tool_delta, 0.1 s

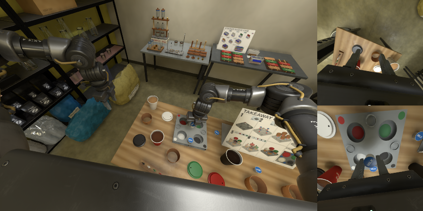R 227 639 327, 0 100 0, 100 0 -8, 34. L -265 467 371, 0 100 0, 18 0 98, 55. Base. Camera 777, 0 80 61, 100 0 0

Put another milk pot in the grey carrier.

R508475516500500533494 L499500500 B500500500
